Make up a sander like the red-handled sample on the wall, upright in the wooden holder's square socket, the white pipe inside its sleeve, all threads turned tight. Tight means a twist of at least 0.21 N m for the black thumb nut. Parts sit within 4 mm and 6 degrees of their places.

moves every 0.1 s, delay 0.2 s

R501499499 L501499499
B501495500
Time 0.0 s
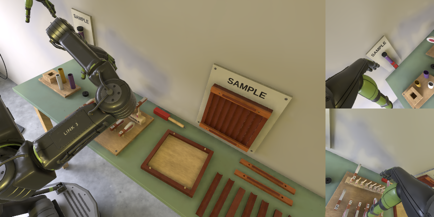C544 R447630426501600500574499567096t515488623i521606624m504606625r487607622l472604602e478598353 L369611497499600500426500433096t515512623i521394624m504394625r487393622l472396602e296600446

B504482500
B508467500
B510456500
B511453500
B510457500
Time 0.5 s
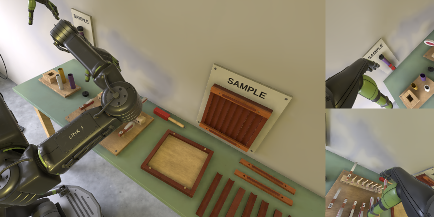C544 R454630421501600500574499567096t515488623i521606624m504606625r487607622l472604602e485598348 L376611492500600500426500433096t515512623i521394624m504394625r487393622l472396602e302600442

B507470500
B503487500
hold
hold
hold
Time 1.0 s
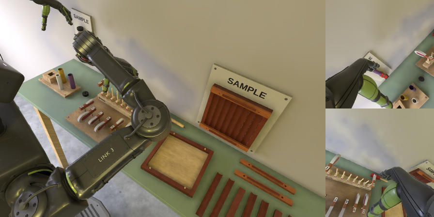C544 R470630410500600500574500567096t515488623i521606624m504606625r487607622l472604602e500598338 L393611481499600501426500433096t515512623i521394624m504394625r487393622l472396602e318601431

hold
hold
hold
hold
hold
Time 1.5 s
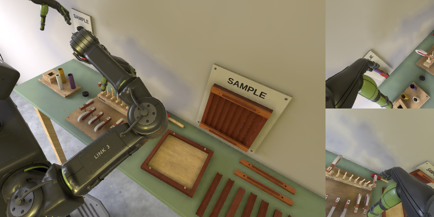C544 R469630411501600500574500567096t515488623i521606624m504606625r487607622l472604602e500598338 L391611482499600501426500433096t515512623i521394624m504394625r487393622l472396602e317600431

hold
E501500
E516495
E545486
E579475
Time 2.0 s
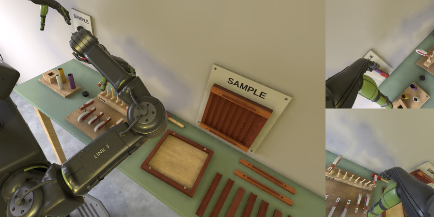C544 R468630411501600500574499567096t515488623i521606624m504606625r487607622l472604602e500598338 L391611482499600500426500433096t515512623i521394624m504394625r487393622l472396602e317600431

E603467
E609465
E595470
E565480
hold
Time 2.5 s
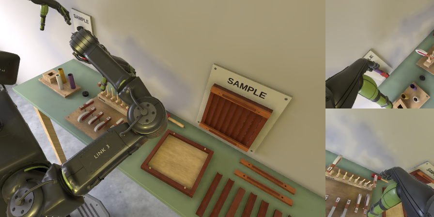C544 R468630411501600500574500567096t515488623i521606624m504606625r487607622l472604602e500598338 L391611482499600500426500433096t515512623i521394624m504394625r487393622l472396602e317600431

hold
hold
hold
hold
hold
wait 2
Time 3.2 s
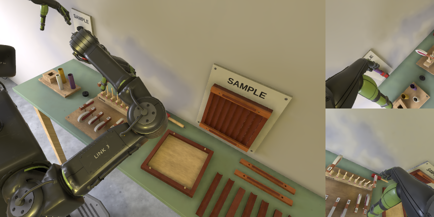C544 R468630411501600500574500567096t515488623i521606624m504606625r487607622l472604602e500598338 L391611482499600500426500433096t515512623i521394624m504394625r487393622l472396602e318600431

Li501500500m501500500r500516501l500505502
Li502500500r500543492l502529507
Li502500500m502500500r502561465l506557491
Lr503546448l507557463
Ll504530455
Lr501503482l500506469
Ll500500491
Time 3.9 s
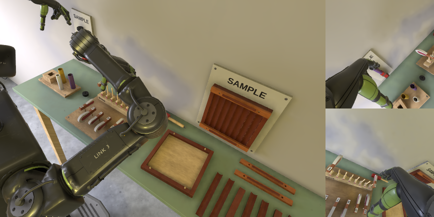C544 R468630411501600500574500567096t515488623i521606624m504606625r487607622l472604602e500598338 L391611482499600500426500433096t515512623i523395624m506394625r489458587l478455592e317600431

Lt500497501i500504501m500504500r500499496l501500496
R504499494e502496493 L499505497t500488501i500515501m500512500
R510499487e505491483 L498515496m500512500
R517499477e512494474 L496527495t500488500i501511500m500512500
R524499469 L494537493t500489500i501511500m500512500
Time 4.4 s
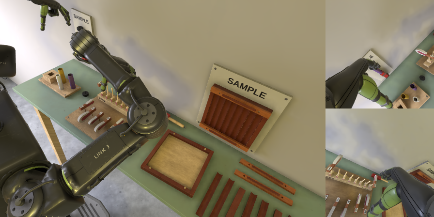C544 R469630410501600500574499567096t515488623i521606624m504606625r487607622l472604602e500598337 L391612482499600500426500433092t515507624i523402626m506399625r490460567l479461561e317601431

R524500469 L496536493t500487500i500511500m500512500
R521499473 L498530494t500487500i500511500m500512500
R519499477 L498525495500501501500t500489500m500512500e531575528
R520499476 L499528494t500491500i500505500m500505500e528563516
R525499468 L499537491500499501500t500498500i500504500m500504500e518556502
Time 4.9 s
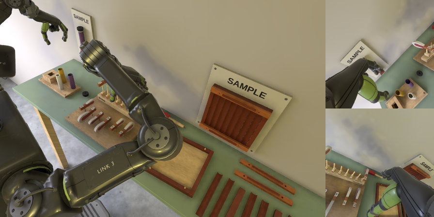C544 R480630396501600500574499567096t515488623i521606624m504606625r487607622l472604602e508598321 L388630479500600500426500432052t515487624i524421626m506419625r490460566l479461560e317630440

R530499460 L506538487501498501500t500498500e513548496
R532500458 L523526481502498501500t500496499i500503499m500504499r500500499l500500499
R531499460 L538511478503499501500t500499500i500501500m500501500
R527499465 L540502479503499501500t500499500
R524499470 L536499482502499500500t500501500
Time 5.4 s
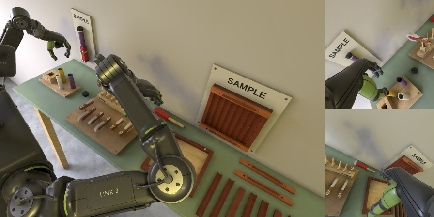C544 R494630379500600500574500567096t515488623i521606624m504606625r487607622l472604602e515604299 L393647474499600502427501432036t515479624i524428625m506428625r490460566l479461560e328656444

R524499470 L536498483502498500500r500500501
R528500466 L542498481502498500500
R531500461 L548497478503498500500
R533500458 L551496476504498500500
R532499459 L550496475504498500500e564497511
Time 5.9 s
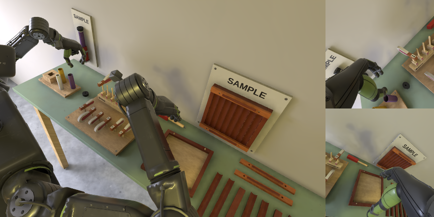C544 R508630361500600500574500567096t515488623i521606624m504606625r487607622l472604602e515612279 L413648465498600507429503429036t515479624i524428626m506428625r490460566l479461559e339648451

R530499462 L549497476504498501500e553485508
R525499467500500499500 L548497477504498500500e548477504
R517499476 L548498478503498500500e547475500
R510498486 L548499478503498500500e548478496
R504499494 L548498478503497500500e549479492
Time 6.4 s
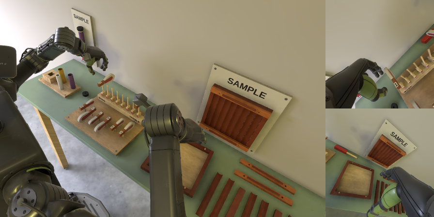C544 R525631341500600500574500567096t515488623i521606624m504606625r487607622l472604602e509621259 L441646453496599514433508427036t515479624i524428626m506428625r490460566l479461559e371644457

L547498478503497500500e548480488
Re500499500 L548498477504498500500e546480484
L548498477504499500500e543473481
L547498477504498500500e539466478
L547498478503498500500e538464473
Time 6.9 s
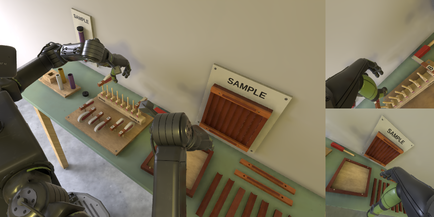C544 R528631337501600500574500567096t515488623i521606624m504606625r487607622l472604602e508623256 L468646441494598520436512424036t515479624i524428626m506428625r490460566l479461559e398632452

L548498478503498500500e535463469
R499498500 L546500479503498499500e535468464
L546503480503498499500e536481461
L544510483503498500500
L539520489503498500500
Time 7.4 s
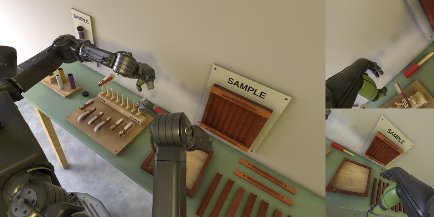C544 R528631337501600499574500567096t515488623i521606624m504606625r487607622l472604602e508623256 L495645430492596526439516422036t515479624i524428626m506428625r490460566l479461559e418613436

R498499501 L532530495502499499500
L523537500501499499500
L515540504
L511541505501500500500
L508537505
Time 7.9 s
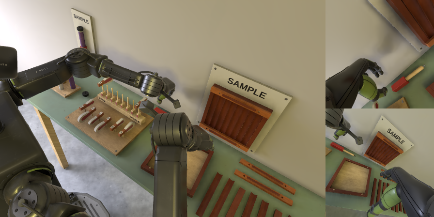C544 R529631337501600500574500567096t515488623i521606624m504606625r487607622l472604602e508623256 L515657425491595531442520421036t515479624i524428626m506428625r490460566l479461559e434619420

L504529503
L501519502500500499500
L499508501e500510500
hold
L498499500
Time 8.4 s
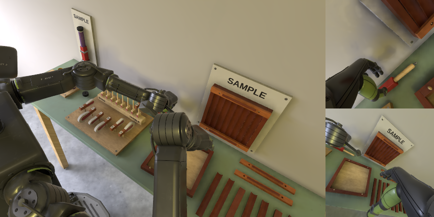C544 R528631337501600500574500567096t515488623i521606624m504606625r487607622l472604602e508623256 L520675427490594532442521421036t515479624i524428626m506428625r490460566l479461559e437630417

hold
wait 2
R498498500 L498498500
R497497500 L498497500
hold
hold
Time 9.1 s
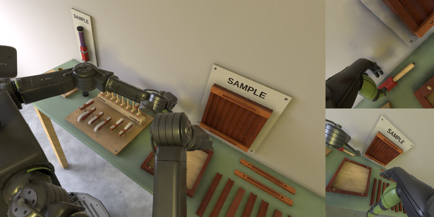C544 R528630337501600500574500567096t515488623i521606624m504606625r487607622l472604602e508622256 L519676427491594532443521421036t515479624i524428626m506428625r490460566l479461559e437631418

L498499500
hold
L499505502
L499512505500499500500
L499518506
L500521506
L499520504e501518498
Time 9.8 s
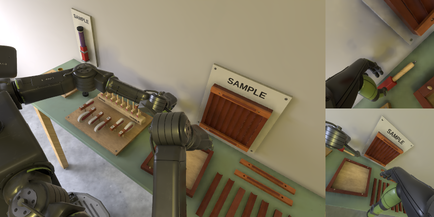C544 R528630337501600500574500567096t515488623i521606624m504606625r487607622l472604602e508622256 L519678428490594532443521421036t515479624i524428626m506428625r490460566l479461559e437632418

Re498499498 L499516501e500517497
L498509501
L499502500
hold
hold
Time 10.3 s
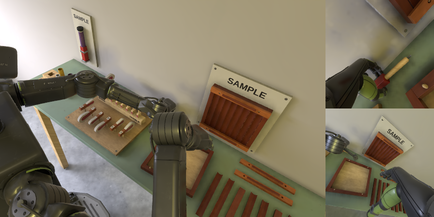C544 R528630337501600500574500567096t515488623i521606624m504606625r487607622l472604602e507622256 L520688430490594532443521420036t515479624i524428626m506428625r490460566l479461559e437640417

L499500500t500497500i500504500m500504500
L499501500t500496500i500506500m500505500
Lt500496500i500506500m500505500
Lt500497501i500506500m500505500
Lt500497501i500506500m500505500
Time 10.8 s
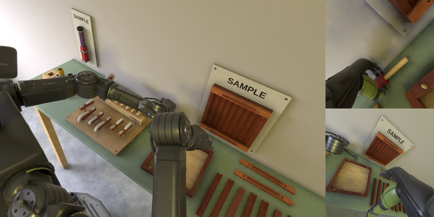C544 R528630337501600500574500567096t515488623i521606624m504606625r487607622l472604602e507622256 L520688430490594532443521420029t515476624i524432626m506432625r490460566l479461559e437640417

Lt500496500i500506500m500505500
Lt500493498i499504498m500503498r500500499
Lt502480494i498509496m500508496r500500497l500499498
Lt503468488i497515494m499513493l501500497
L499497500t504466486i498516494m499515493r500500497l501500497
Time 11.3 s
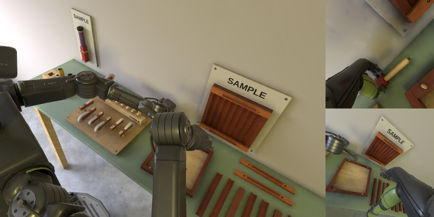C544 R528630337501600500574500567096t515488623i521606624m504606625r487607622l472604602e507622256 L520688430490594532443521420022t515474625i524437626m506436625r490460566l479461559e437640417

L498490500i498517494r500500497l501499498
L498481500m500515494r500500497l500500498
L497468499499499499500r500500497l500500498
L496458498r500500497l500500498
L494451498499500498500
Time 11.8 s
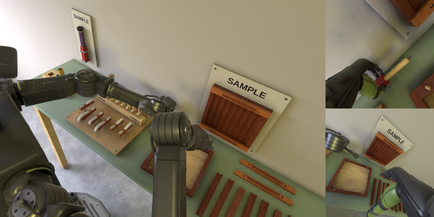C544 R528630337501600500574500567096t515488623i521606624m504606625r487607622l472604602e507622256 L520683430490594532443521420020t515472624i524437625m506436625r491460561l479461555e437638418

L493447498498500497500r500499498l500499498e494471507
L492445498498500496500e494469506
L492446498498500497500e492465503
L488447500497500496500r499499499l500499499e489461505
L482450502496500495500e483463511
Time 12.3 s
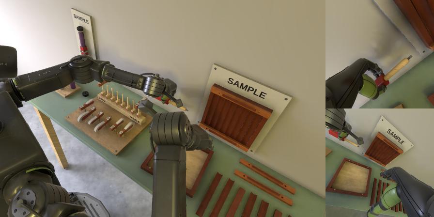C544 R528630337501600500574500567096t515488623i521606624m504606625r487607622l472604602e507622256 L517656428495596529445521419020t515472624i525437625m507436625r491459558l479460552e434625421

L471457507494500493500e473473524
L461465512493500491500r500499499
L453478516492500490500
L449488518492500490500
L447495519492499490500
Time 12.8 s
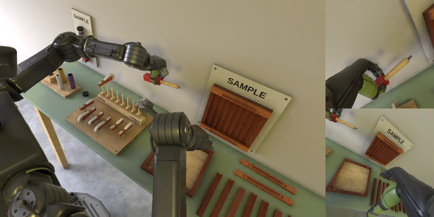C544 R528630337501600500574500567096t515488623i521606624m504606625r487607622l472604602e507622256 L503634431508598519447521418020t515472624i525437625m507436625r490458557l478459551e421609432

L447498519492499490500
L447500519492500490500e441517530
L447501520492500490500e435516525
L447500520492500490500
L447500520491500490500
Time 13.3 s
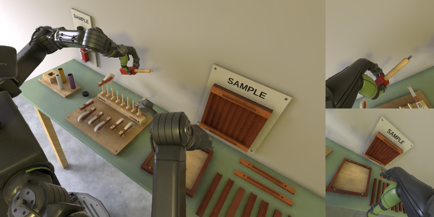C544 R528630337501600500574500567096t515488623i521606624m504606625r487607622l472604602e507622255 L476632440528596506452519415020t515472624i525437625m507436625r490458556l478459551e392615452

L447500520492500490500
L447499519492500490500
R499499500 L447499519492500490500
L448500519492500490500
L447500519492500489500
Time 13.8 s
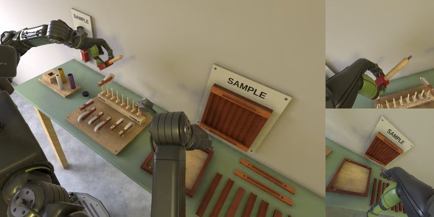C544 R528630337501600500574500567096t515488623i521606624m504606625r487607622l472604602e507622255 L448632450546588492455516412020t515472624i525437625m507436625r490458556l478459551e354626457

L447500519492500489500
L448500520492500490500
L449501520492500490500
L449503521492499489500e453500448
L449505523493499489500e464506453
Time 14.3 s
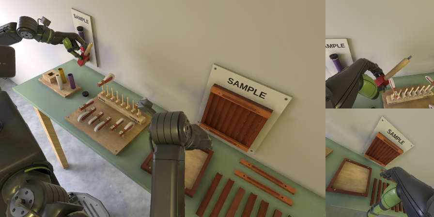C544 R528630337501600500574500567096t515488623i521606624m504606625r487607622l472604602e507622255 L421632460563575480457512410020t515472624i525437625m507436625r490458556l478459551e314630438

L451509523493500489500
L452513523492500489500
L453516524492500490500e489520477
L455518524492500490500e495525486
L457520524492500490500
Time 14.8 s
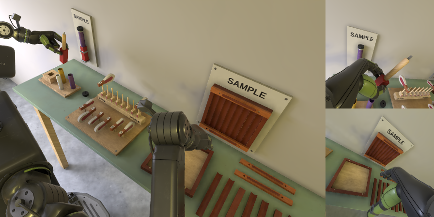C544 R528630337501600500574500567096t515488623i521606624m504606625r487607622l472604602e507622255 L394637471577557471460507409020t515472624i525437625m507436625r490458556l478459551e296633414

L457522525492500490500
L458523524493500490500
L461524522493500490500t505468486i496518493r500499499
L472526516494500492500e506522504
L484528509496500495500e508528503
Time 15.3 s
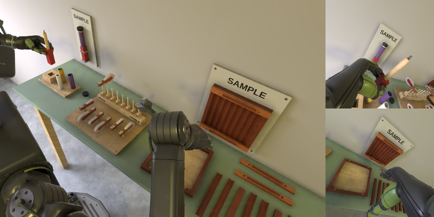C544 R527630337501600500574500567096t515488623i521606624m504606625r487607622l472604602e507622255 L370648484587535464461502408020t515472624i525437625m507436625r490458556l478459551e295645409

L494525504498500498500e507524501
L500519501499500499500e504513500
L501510500e502507499
Le500501499
hold
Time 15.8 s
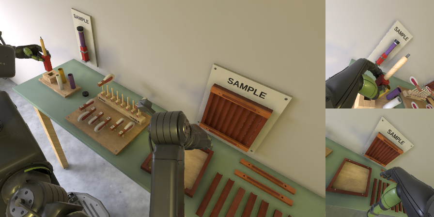C544 R527630337501600500574500567096t515488623i521606624m504606625r487607622l472604602e507622256 L364661487589526462461500408020t517472624i523437625m506437625r490457556l478459551e298656410

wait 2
Lt503468487
L502499500
L503500500
hold
L502499500
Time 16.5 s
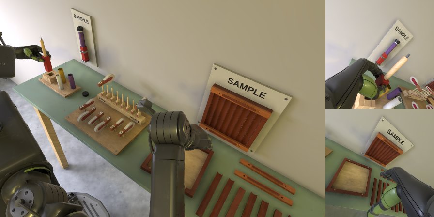C544 R527630337501600500574500567096t515488623i521606624m504606625r487607622l472604602e507622256 L364661487589526462461500408020t516472624i523437625m506437625r490457556l478459551e298656410

hold
Lt502468487i498518494
hold
L501502499501501499500
L501503499502502499500
L501504499502503499500
